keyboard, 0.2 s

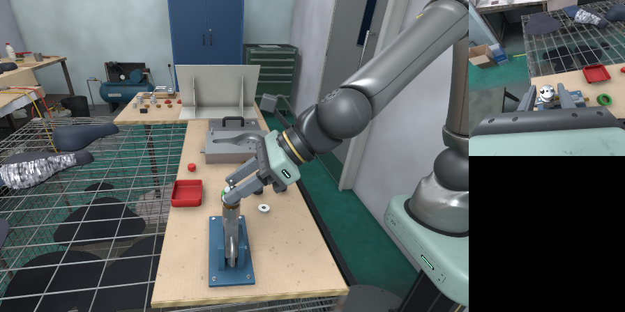R 2 280 380, -76 65 1, 1 -1 100, 43. Base. Camera 494, 1 49 87, 100 -2 0

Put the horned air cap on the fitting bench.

> a1 f7
